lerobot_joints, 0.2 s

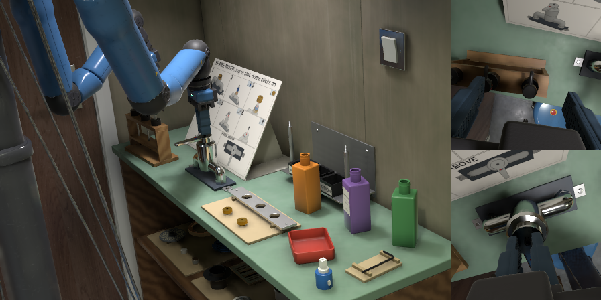R joints -39 24 76 0 -101 52, 469 99 151, -1 0 -100, -22 -97 0, 15. L joints 18 1 123 0 -110 -23, 442 334 238, 24 8 -97, -7 -99 -10, 94. Torso joints 785. Base. Camera -453 -1584 801, 47 81 -35, 84 -54 -10
{"right_j1.pos": -38.8, "right_j2.pos": 24.0, "right_j3.pos": 76.4, "right_j4.pos": 0.4, "right_j5.pos": -100.6, "right_j6.pos": 51.8, "right_grip.pos": 16, "left_j1.pos": 18.2, "left_j2.pos": 0.7, "left_j3.pos": 123.3, "left_j4.pos": 0.1, "left_j5.pos": -109.5, "left_j6.pos": -23.0, "left_grip.pos": 100, "t1.pos": 785.2, "forward.pos": 0.0, "left.pos": 0.0, "turn_left.pos": 0.0}

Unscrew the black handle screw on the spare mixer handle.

{"right_j1.pos": -38.8, "right_j2.pos": 24.0, "right_j3.pos": 75.2, "right_j4.pos": 0.4, "right_j5.pos": -99.3, "right_j6.pos": 51.8, "right_grip.pos": 16, "left_j1.pos": 18.2, "left_j2.pos": 0.7, "left_j3.pos": 123.3, "left_j4.pos": 0.1, "left_j5.pos": -109.5, "left_j6.pos": -23.0, "left_grip.pos": 100, "t1.pos": 785.2, "forward.pos": 0.1, "left.pos": 0.0, "turn_left.pos": 0.0}
